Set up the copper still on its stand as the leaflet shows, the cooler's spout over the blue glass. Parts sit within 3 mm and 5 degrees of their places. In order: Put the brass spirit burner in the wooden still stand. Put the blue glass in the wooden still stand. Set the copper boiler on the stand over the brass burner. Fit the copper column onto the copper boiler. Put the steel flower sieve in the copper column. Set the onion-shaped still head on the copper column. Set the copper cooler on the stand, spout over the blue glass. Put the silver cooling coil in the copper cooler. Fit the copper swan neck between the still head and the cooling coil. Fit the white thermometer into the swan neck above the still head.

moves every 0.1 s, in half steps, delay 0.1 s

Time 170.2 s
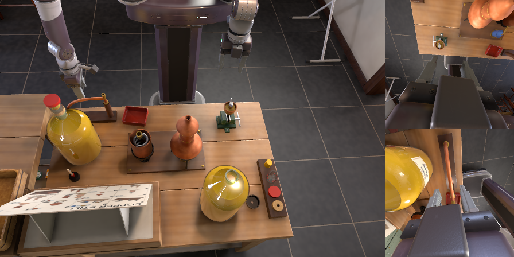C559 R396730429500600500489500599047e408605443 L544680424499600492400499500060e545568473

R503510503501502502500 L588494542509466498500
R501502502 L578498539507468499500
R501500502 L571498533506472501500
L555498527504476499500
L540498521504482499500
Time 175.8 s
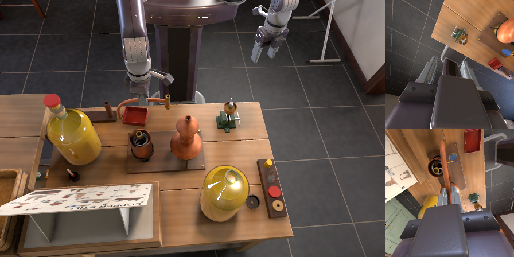C559 R470688390499600500504500600011e461583439 L573679438500600500408500460060e556567478

R572478462499484498500
R550502472499490498500
R527522486499494498500
R509522495
R500512500
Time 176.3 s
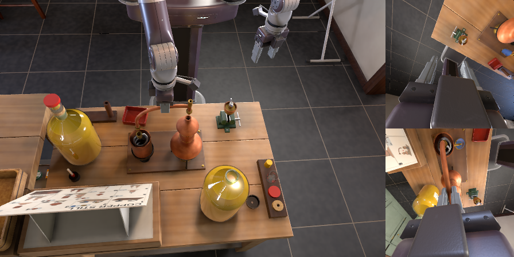C559 R487686381499600500492500600011e470589435 L573679438500600500408500460060e556567478

hold
R500500503
hold
hold
hold
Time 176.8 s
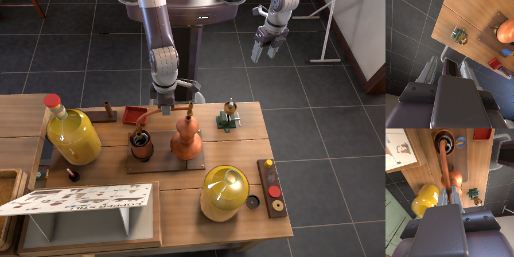C559 R487688381500600500491500600011e470590435 L573679438500600500408500460060e556567478

hold
hold
R497498503
hold
R497498503
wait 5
R497500503
R494502502499500498500
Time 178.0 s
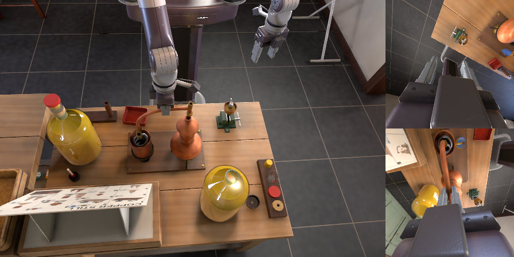C559 R487688381500600500491500600011e470590435 L573679438500600500408500460060e556567478

R493506503497502497500
R493506503497502497500
R495508504
R497508503
R498508501
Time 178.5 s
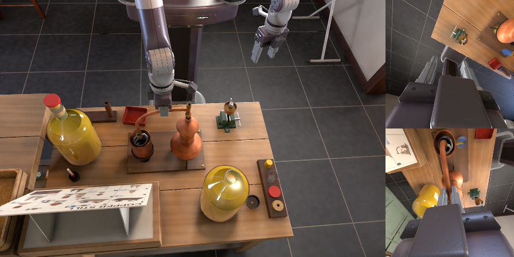C559 R485690381502600498492502600011e469590434 L573679438500600500408500460060e556567478

R498510501
R498510501
R498508501
R498508504
R498508504
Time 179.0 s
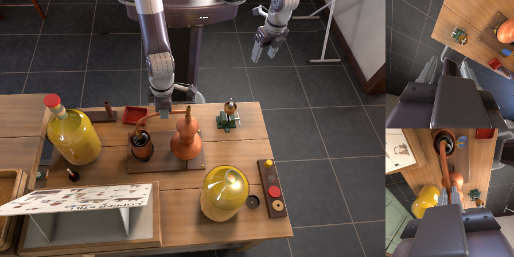C559 R485694381501600498492502600011e469592433 L573679438500600500408500460060e556567478

R498510504
R498498501
R497498503500500500500
hold
hold
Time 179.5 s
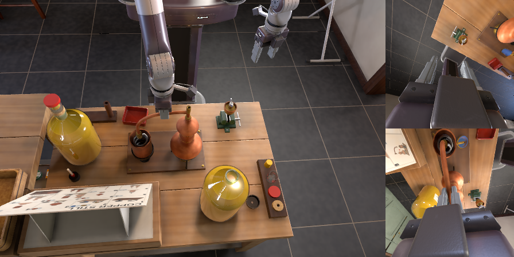C559 R485694380501600498492502600011e469592433 L573679438500600500408500460060e556567478

hold
hold
R498498504500500500533
hold
R498498501
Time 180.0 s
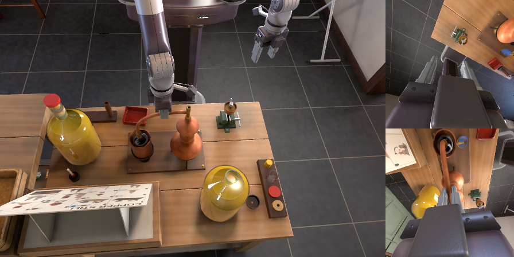C559 R485694381502600498492502600016e469592433 L573679438500600500408500460060e556567478

hold
hold
hold
R500470503 L514498511500494500500
R500442497499498498500 L530498522500486500500
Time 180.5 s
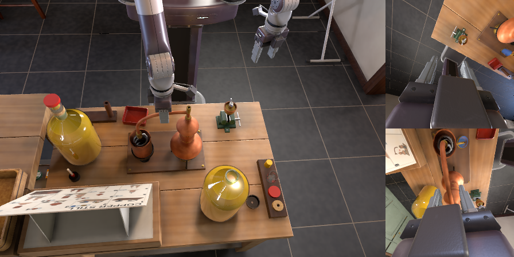C559 R485693381501600498492502600044e469592433 L573679438500600500408500460060e556567478

R511438476489496493500 L542498530500480500500
R521446450479494486500 L551498534500476500500
R525452433473492483500 L549500532499476498500
R525454426469492484500 L543500527500480497500
R521456424466492484500 L533498522502484499500
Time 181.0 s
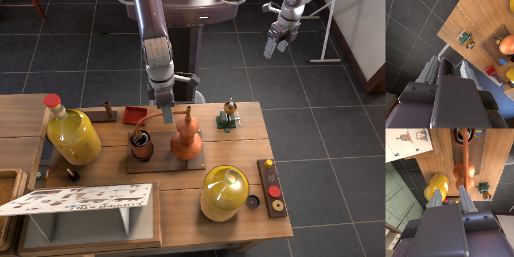C559 R490678368512598482488520597044e467586436 L586679446499600499418499442060e561567481

R515458423466492484500 L525498518502488499500
R508466424464492488500 L517498515500492497500
R504470422464494491500 L509498508
R497472423464496493500 L504498505500498500500
R488470422461498496500
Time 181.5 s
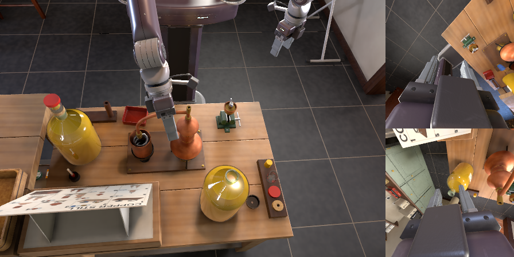C559 R493667345525583451485553583044e465589434 L592679449500600500424500435060e564567482

R477468424462500500500
R469468427461504503500
R460466429461506506500
R451466434465508511500
R450470445470510511500
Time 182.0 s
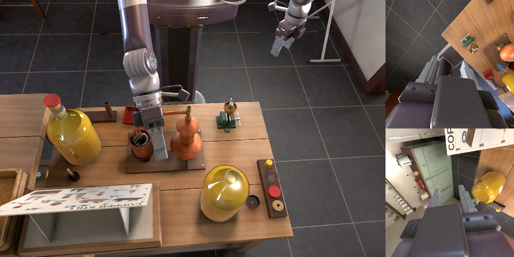C559 R486660326521565427485576563044e463593431 L592679449500600500424500435060e564567482

R453474455475510510500
R452476459478510510500
R445478464477514513500
R439482470480516516500
R429482473482520519500
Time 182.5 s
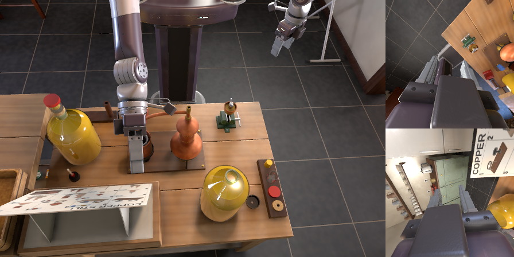C559 R470652312505546412480587545044e460596426 L592679449500600500424500435060e564567482

R419482476484522521497
R410484481485524523500
R406488486489526524500
R405492494492528525500
R407498503496528524500
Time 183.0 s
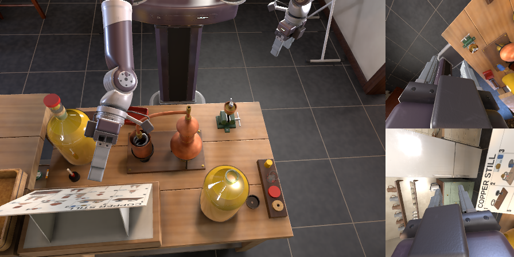C559 R449649307478535409472587540041e457600424 L592679449500600500424500435060e564567482

R408502510502530524500
R407506519506530523500
R412510525509530521500
R416514530511530520500
R418520536515528519500
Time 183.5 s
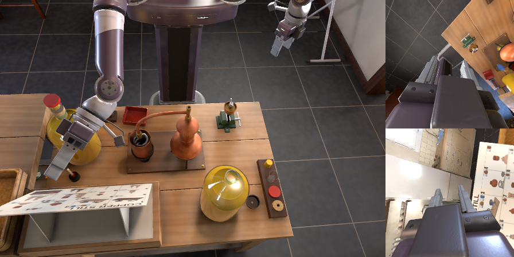C559 R424651311448531420466578552041e453606421 L592679449500600500424500435060e564567482

R423522539518528516500
R428526545521528514500
R434530549524526511500
R439532552528526509500
R446532554528524506500
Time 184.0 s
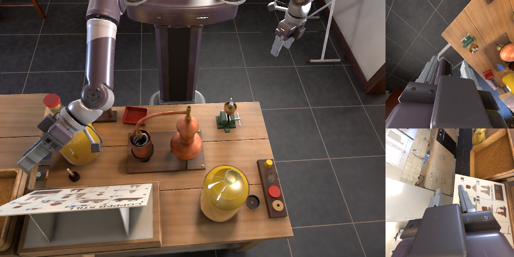C559 R404658321426536443473561574041e449611419 L592679449500600500424500435060e564567482

R452536555529522504500
R456538557531520503500
R463538559531520500500
R468538559532518498500
R474538560532516495500
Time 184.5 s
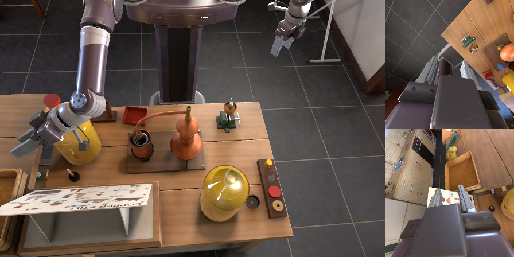C559 R392668336417547471488536592041e446617418 L592679449500600500424500435060e564567482

R480538558532516492500
R486536555531514490500
R490532552530510489500
R493526542525508490500
R498520532519506492500
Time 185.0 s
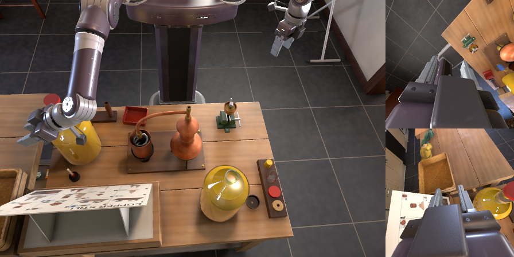C559 R388679350419559496501508600041e442621417 L592679449500600500424500435060e564567482

R499510521512504496500
R499504514506502498500
R499502508
hold
hold
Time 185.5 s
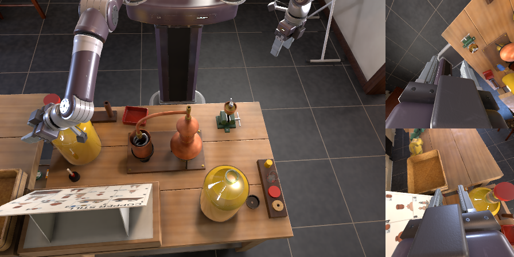C559 R387682354421561503503500600041e441624417 L592679449500600500424500435060e564567482

hold
hold
hold
R501498504
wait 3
R500500503 L500502503
R500506503e500514500 L500508503e502510499
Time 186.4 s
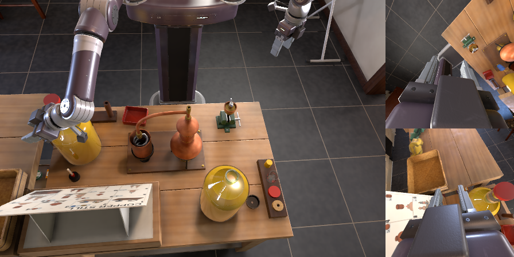C559 R387682354421561503503500600041e441624417 L592679449500600500424500435060e564567482

R500516503 L500516503e502518499
R501524502e500530500 L500524503e498528501
R501530502e500536500 L500532500e500536500
R501540504e500544500 L500540503e500542497
R500546503e500550500 L500548503e502546496
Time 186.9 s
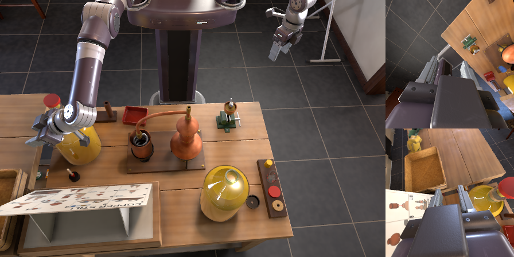C559 R388689354421561503503500600041e441630417 L591686449500600500424500435060e564573482

R500548503e499552498 L501550502e505548493
R500548503e499550498 L501546502e503546495
R500534503e499540498 L500534503e500536500
R500534503e500540500 L500536503e500536497
R500538503e500544500 L498538504e500540497
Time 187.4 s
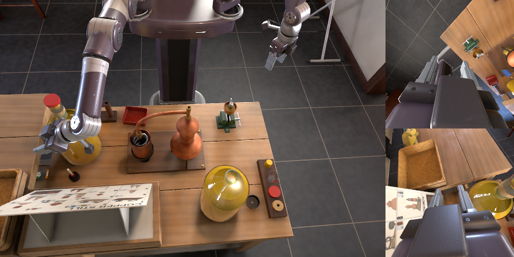C559 R387703354421561503503500600041e441644417 L592700449500600500424500435060e565587481

R500534503e500540500 L498534501e498538501
R500536503e500542500 L500536500e500540500
R500540503e500544500 L501542502e502544499
R500538503e500544500 L500540503e502542499
R500538503e500544500 L500538503e500542500
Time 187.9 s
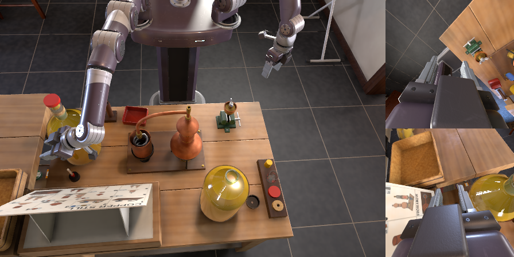C559 R387714354421561503503500600041e441656417 L592711449500600500424500435060e565598481

R500540503e500546500 L500542503e502544499
R500542503e500548500 L500542503e500544497
R501542502e500546500 L500542500e500544500
R501538502e500542500 L500538500e500542500
R500534503e500538500 L500534503e500536500
